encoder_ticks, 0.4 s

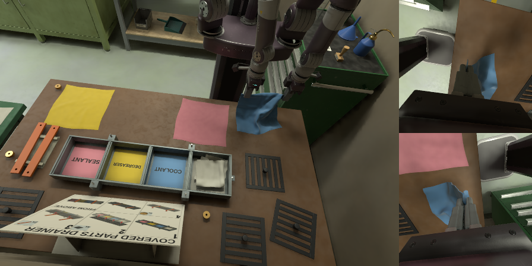R joints -40 20 33 109 0 18 -50, 309 19 119, 1 0 -100, -100 0 -1, 7. L joints 4 14 32 128 -1 5 -93, 299 207 119, 0 0 -100, 100 1 0, 3. Torso joints 807. Base. Camera 991 -205 812, -53 2 -85, -9 99 8
1592,2275,2419,3284,2045,2255,1483,7,2095,2207,2416,3505,2038,2110,991,3,807,0,0,2048

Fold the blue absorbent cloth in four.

1586,2180,2411,3308,2046,2339,1490,5,2093,2119,2357,3554,2044,2211,987,2,808,0,0,2048
